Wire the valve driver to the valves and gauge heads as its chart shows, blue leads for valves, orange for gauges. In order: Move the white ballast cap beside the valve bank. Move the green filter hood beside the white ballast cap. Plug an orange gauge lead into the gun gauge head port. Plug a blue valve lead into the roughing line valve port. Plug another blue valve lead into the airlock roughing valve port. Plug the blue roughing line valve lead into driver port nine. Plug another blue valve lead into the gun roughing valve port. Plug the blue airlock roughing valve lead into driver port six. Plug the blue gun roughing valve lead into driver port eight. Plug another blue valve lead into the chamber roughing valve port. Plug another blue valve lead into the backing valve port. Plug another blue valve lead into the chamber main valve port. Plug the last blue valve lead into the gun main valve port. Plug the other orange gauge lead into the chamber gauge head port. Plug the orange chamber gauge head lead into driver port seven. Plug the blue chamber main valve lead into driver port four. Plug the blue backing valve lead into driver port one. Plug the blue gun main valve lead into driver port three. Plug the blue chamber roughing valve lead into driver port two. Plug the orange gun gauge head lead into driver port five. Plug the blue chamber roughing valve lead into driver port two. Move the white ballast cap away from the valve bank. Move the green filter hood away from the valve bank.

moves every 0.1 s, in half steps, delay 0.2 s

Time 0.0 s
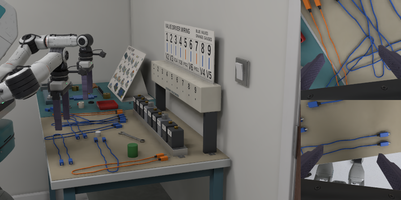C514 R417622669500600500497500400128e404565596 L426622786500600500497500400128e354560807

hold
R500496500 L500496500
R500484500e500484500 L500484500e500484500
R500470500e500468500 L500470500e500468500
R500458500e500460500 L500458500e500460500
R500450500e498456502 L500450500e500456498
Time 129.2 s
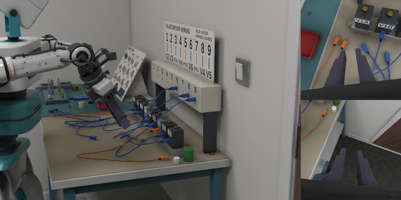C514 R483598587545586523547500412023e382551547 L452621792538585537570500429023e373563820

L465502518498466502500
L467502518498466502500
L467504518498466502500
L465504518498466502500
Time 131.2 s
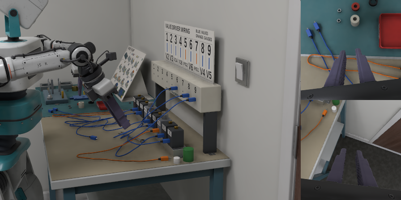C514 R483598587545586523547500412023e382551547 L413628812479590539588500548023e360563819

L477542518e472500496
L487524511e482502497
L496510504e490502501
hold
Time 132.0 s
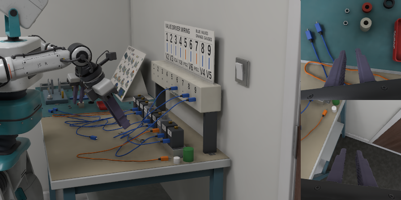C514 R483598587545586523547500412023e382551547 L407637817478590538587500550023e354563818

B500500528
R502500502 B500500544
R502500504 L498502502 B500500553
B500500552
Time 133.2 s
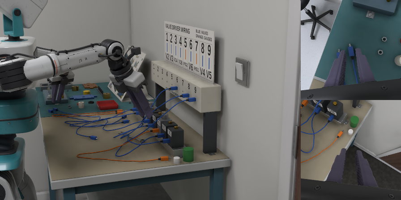C514 R500598616539586532564500423023e410551555 L378637825470590533574500567023e325563815

L492520507500492500500
L490530507500490500500
L490536507500490500500
L494538504
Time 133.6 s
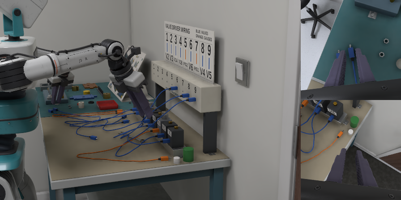C514 R500598616539586532564500423023e410551555 L377642826469590531571500571023e326562815

L498534502500498498500
L500522500
L500510500
hold
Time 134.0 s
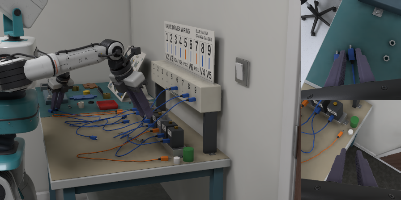C514 R500598616539586532564500423023e410551555 L376649827468590530569500573023e327562816

hold
L500500500500500500477
hold
hold
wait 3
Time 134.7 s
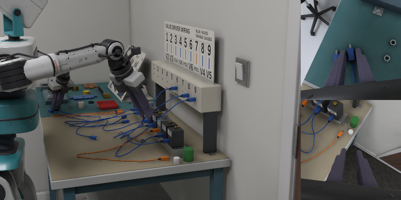C514 R500598616539586532564500423023e410551555 L376649827468590530569500573013e327562816

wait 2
L500488500500508500500
L500474502500516500500
L502460502500524500500
L504450502500532500500
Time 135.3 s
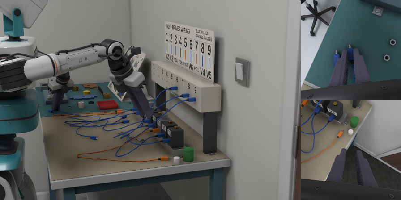C514 R500598616539586532564500423023e410551555 L376647827470590531572500570013e325562815

L504446504500534500500e465502480
L502448504500534500500
L504448502500534500500
L504448502500534502500
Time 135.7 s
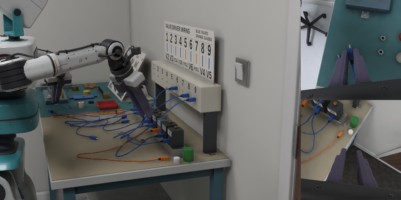C514 R500598616539586532564500423023e410551555 L377636827479590538586499550013e317561810

L504448502500534502500
L504450502498534500500
L512454499498534500500
L522460495500534500500e493512492
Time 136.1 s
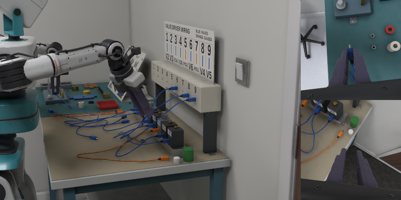C514 R500599616539586532564500423023e410551555 L378624828489590542597500525013e309561805

L539472487500534500500
L557486482500534500500
L569494477500534500500
L574500473498534500500
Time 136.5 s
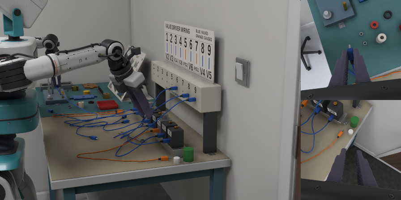C514 R500598616539586532564500423023e410551555 L386616825502590543600500496013e311562806

L578500473498534500500
L578500473500534500500
L578500471500534498500
L576500471500534498500
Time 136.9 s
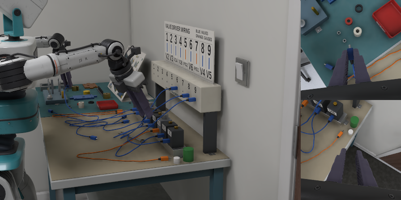C514 R500598616539586532564500423023e410551555 L403616819512591540595501469013e324562814

L576500471498534500500
L576500473498534500500
L578500471500534498500
L576500471500534498500
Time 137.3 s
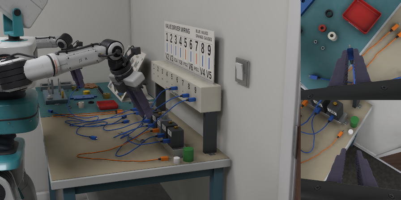C514 R500598616539586532564500423023e410551555 L420616812522591535584500446013e337562819

L576500471500534500500
L576500471500534500500
L576500471500536500500
L574500469500534498500
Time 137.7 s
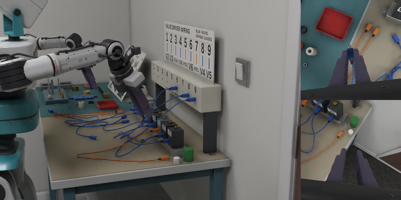C514 R500598616539586532564500423023e410551555 L435616806529591529569500428013e351563821

Re500502500 L574498469500534498500e554498500
L576500471500534500500
L578508471498534500500
L574524473498532500500
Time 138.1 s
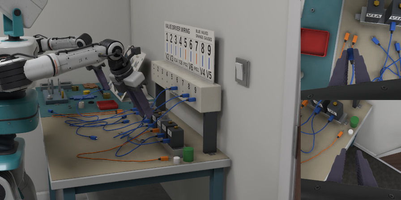C514 R500598616539586532564500423023e410551555 L452616799536591520547501412013e364563821

L563552486500522498500
L550580499500510498500
L539582507500504498500
L531568510
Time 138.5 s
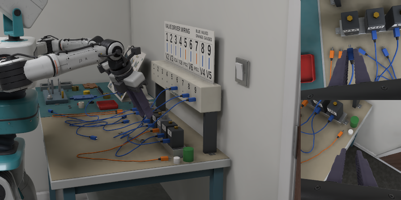C514 R500598616539586532564500423023e410551555 L468625794538592511528500404013e375567819

L523546509
L516524507
L508510505
hold
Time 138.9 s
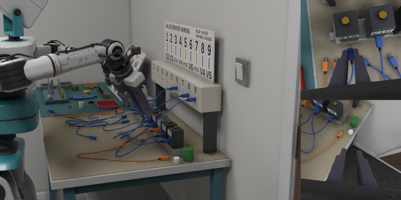C514 R500598616539586532564500423023e410551555 L474638796539592511527500404013e380571818

hold
hold
hold
L504500498500500502500
L508500497500498504500
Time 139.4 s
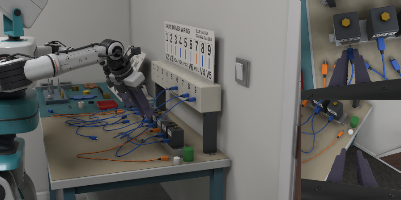C514 R500598616539586532564500423023e410551555 L475639796539591511528500404013e380571818

L510500501
L510500503
L510498503e510492497
L516498505
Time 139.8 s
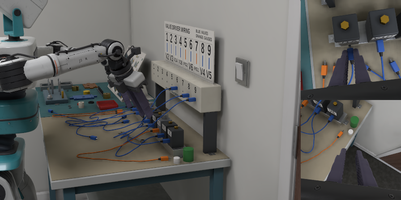C514 R500598616539586532564500423023e410551555 L476639796536592511528500404013e382571817

L520498507
L525498508
L529498510
R504502500 L533498510
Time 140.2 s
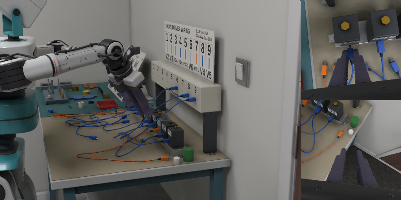C514 R499598616539586532564500423023e410551555 L476639796535593511528501404013e384570816

hold
hold
hold
R504504504 L529498510
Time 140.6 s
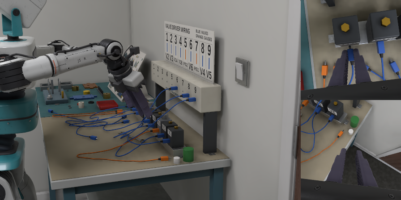C514 R499598615539586532564500423023e410551555 L477639796533594511528501404013e385570816

L527498508
L523498509503500488500
L518498507
L514498505503502488500
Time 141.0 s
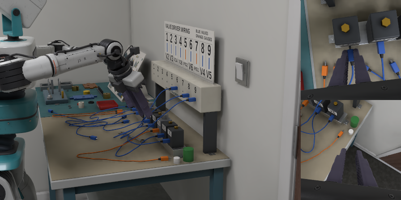C514 R499598616539586532564500423023e410551555 L477639796534593511528501404013e384570816

L510498503
L506498502501500490500
R502500500 L508498501
L512498503
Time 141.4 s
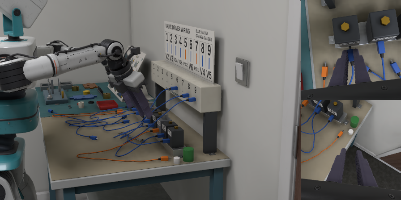C514 R500599616539586532564500423023e410551555 L477639796538592512528501404013e382570817

L516498505
L520498507
L525498508
L529498510
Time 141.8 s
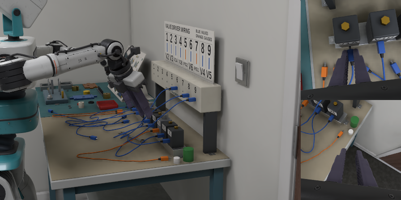C514 R499598616539586532564500423023e410551555 L477639796539591511528500404013e382570817

hold
L529498510
hold
hold
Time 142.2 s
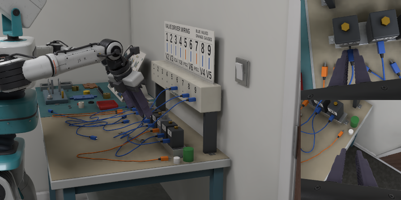C514 R499598616539586532564500423023e410551555 L477639796537592511528500404013e383570817

L514498505502500494500
L500498500502500496500
L492498497500500498500
L486498495
hold
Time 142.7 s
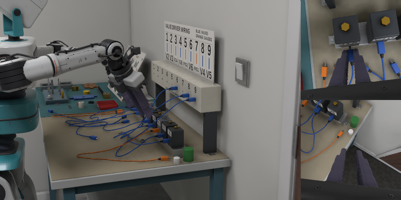C514 R500599616539586532564500423023e410551555 L477639796538592511528500404013e382570817

L496500500500500502500
L500500500
hold
hold
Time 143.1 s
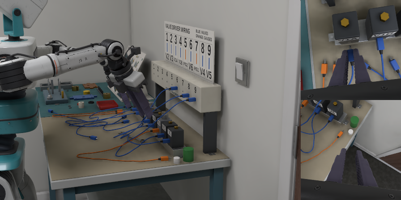C514 R500598616539586532564500423023e410551555 L475639796537592511528500404013e381570817

L504498502
L508496503
L508496503
L506498502
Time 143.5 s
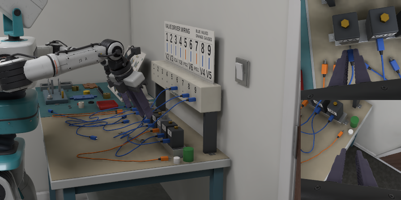C514 R500598616539586532564500423023e410551555 L476638796537592511528500404013e382570817

L506500502
L508500503
L510500503
L512502505500500500500
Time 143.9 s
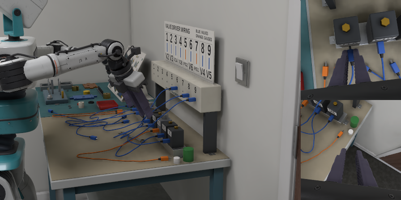C514 R500598616539586532564500423023e410551555 L477638796537592511528500404013e383570817

L514502505
L518504507
L520504507
L521504509
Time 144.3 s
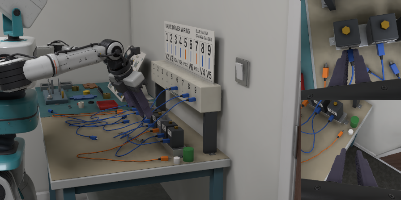C514 R499598616539586532564500423023e410551555 L478638797536593511528500404013e384570816

hold
hold
L506504504
L498504500500500496510
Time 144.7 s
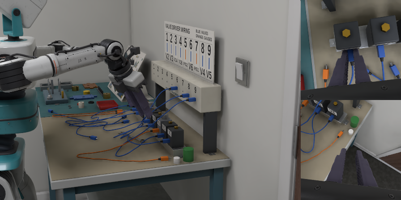C514 R499598616539586532564500423023e410551555 L479638797536593510528500404013e385570816

L498502500500500498500
hold
hold
hold
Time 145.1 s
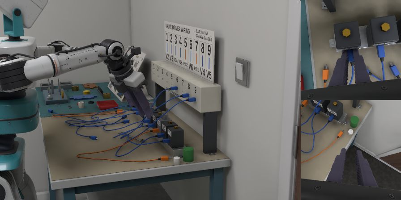C514 R500598616539586532564500423023e410551555 L479638797537592510528500404018e384571816

hold
L498498500
L488484497
L478468497500500498500
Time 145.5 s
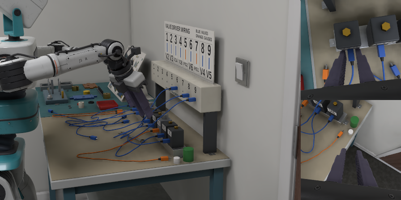C514 R500598616539586532564500423023e410551555 L479638797537592511528500404023e384571816

L460462507503506492500
L447466518505512484500
L448482526505514480500
L454500531505514478500
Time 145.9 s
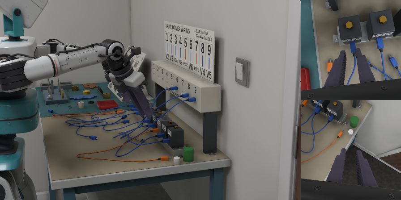C514 R500599616539586532564500423023e410551555 L471630799544589511523500403023e372568820

L458510533502516476500
L460518531503516478500
L476534524503512484500
L495546514501506490500
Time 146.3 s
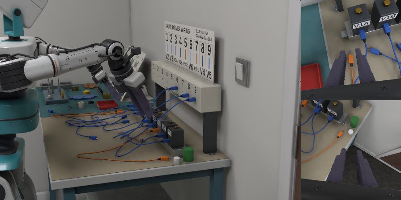C514 R500598616539586532564500423023e410551555 L461632806560580507512500401023e349565821

L505540508500502494500
L506526502
L504512502
L500504502
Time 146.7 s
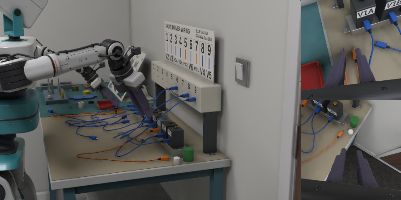C514 R500598616539586532564500423023e410551555 L461640808564576505508500400023e348565821

hold
hold
L507518491500498502497
L515536485500494502500
L513536487
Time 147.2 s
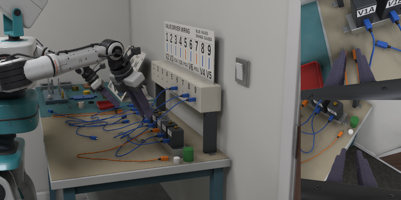C514 R500598616539586532564500423023e410551555 L461642807564577506509500400023e350566821

L506526494500498500500
L500514500
L500508500
hold
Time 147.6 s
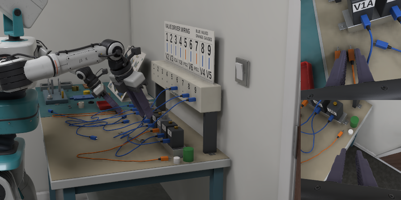C514 R500598616539586532564500423023e410551555 L463648805563577507512500401020e354569821

hold
L500498500500500500480
hold
L500500500
hold
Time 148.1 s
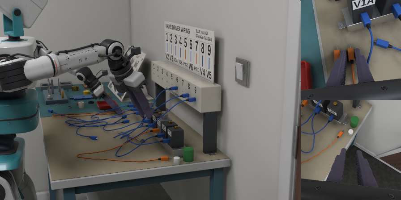C514 R500598616539586532564500423023e410551555 L463648805563577507512500401020e354569821

hold
hold
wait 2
L498478500500498500500
L496452498
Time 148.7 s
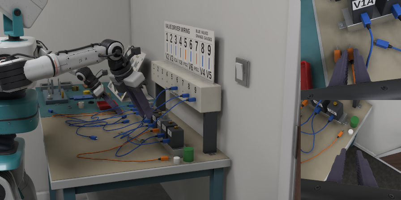C514 R500598616539586532564500423023e410551555 L463648805564577507512500401013e354569821

L496426498
L494408498500498500500
L494402496500496500500
L497406488
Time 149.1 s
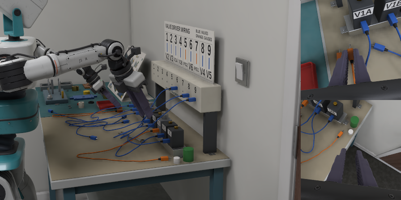C514 R500598616539586532564500423023e410551555 L462633805563577508513500401013e349565821

L506424464500496502500
L516448437500494502500
L525474418500494500500e571506505
L530492408500494500500e586504502
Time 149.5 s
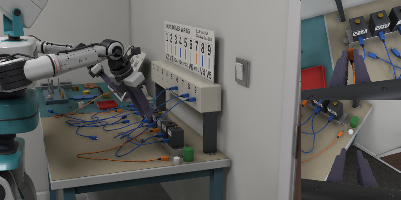C514 R500598616539586532564500423023e410551555 L462617799563577510516500401013e353565821

L530498406500496500500
L530500406500496500500
L530500406498494500500
L528500406498494500500
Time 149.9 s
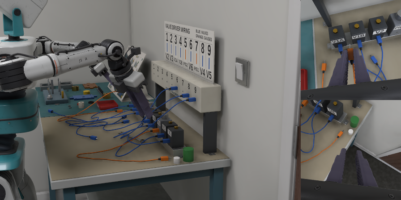C514 R500599616539586532564500423023e410551555 L468615779562577513520500402013e374566820

L528500406500496500500e607502457
L530504408500496500500
L532512412500496500500
L533526422500496500500
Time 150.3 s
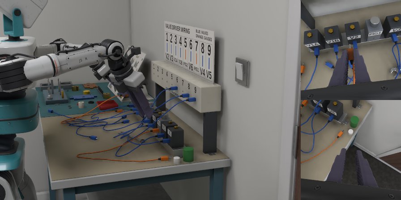C514 R500599616539586532564500423023e410552555 L474615758561578516525500403013e397568810

L535556450
L535578482
L532578502498500498500e505536486
L529566508e499526492
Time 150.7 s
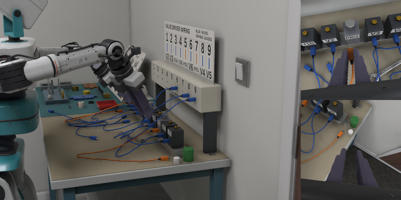C514 R500598616539586532564500423023e410552555 L483627743560578518527501404013e410575800

L523544509e500518494
L516524507e500508498
hold
hold
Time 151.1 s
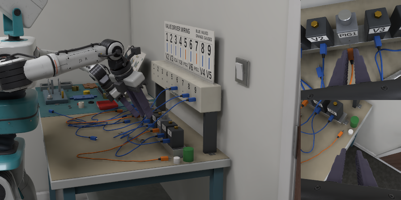C514 R500599616539586532564500423023e410551555 L488637745561578517528500404013e410579798

hold
L500500500
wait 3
L502500502502498498500
L504500502502498496500
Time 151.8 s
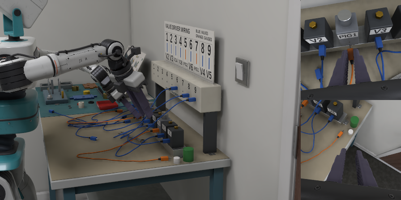C514 R500598616539586532564500423023e410551555 L488637745561577517527500404013e410578798

L508500501
L510500503
L510500503
L510500503
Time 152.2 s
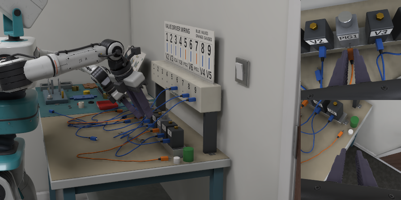C514 R500598616539586532564500423023e410551555 L490637745562576518528500404013e410579798

L512500505
L514500507
L516500507
L516500507
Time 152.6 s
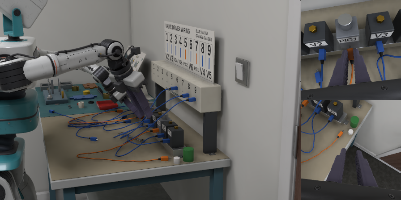C514 R500598616539586532564500423023e410551555 L492637746562577518528500404013e411579798

L518500507
L521500509
hold
hold
